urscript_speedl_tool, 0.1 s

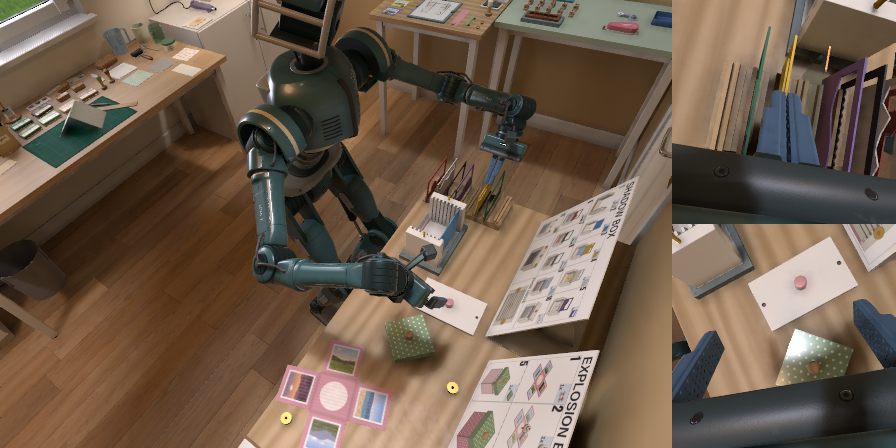R 96 818 479, 43 82 38, 65 1 -76, 110. L 339 881 845, -36 81 -47, -82 -4 57, 1. Base. Camera 1011, -9 77 63, 99 12 0

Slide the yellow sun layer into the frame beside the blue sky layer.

speedl(in_tool([0.000, 0.000, 0.000, 0.00, 0.00, 0.00]), a=5) # right
rq_move(0) # right
speedl(in_tool([0.064, 0.004, -0.088, 0.00, 0.00, 0.00]), a=5) # left
rq_move(255) # left
set_base([0.000, 0.000, 0.00])
